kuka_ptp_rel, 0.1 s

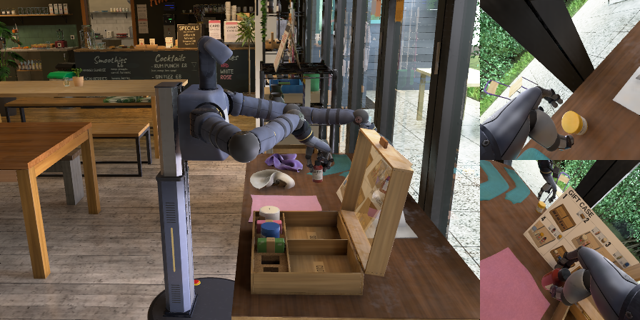R joints 88 64 -83 128 66 -67 46, 479 -190 184, 0 0 -100, 93 38 0, 31, tips 15 24 124, 24 70 125, 6 70 125, -10 42 56, -22 41 51. L joints 76 14 -63 37 57 -56 9, 784 162 98, 0 0 -100, -98 21 0, 67, tips 15 -6 124, 24 -88 125, 6 -88 126, -10 -40 66, -21 -40 59. Torso joints 680. Base. Camera 355 -1886 743, -9 95 -30, 100 9 -2

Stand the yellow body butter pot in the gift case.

R: GRIP(16.3)
L: PTP_REL {A1 -0.28, A2 -0.11, A3 0.05, A4 -0.34, A5 -0.04, A6 0.40, A7 -0.21}
L: GRIP(62.9)
L: SET_thumb({thumb_x 0.5, thumb_y -4.1, thumb_z 0.0})
L: SET_index({index_x 0.0, index_y 2.2, index_z 0.0})
L: SET_middle({middle_x 0.0, middle_y 2.7, middle_z -0.5})
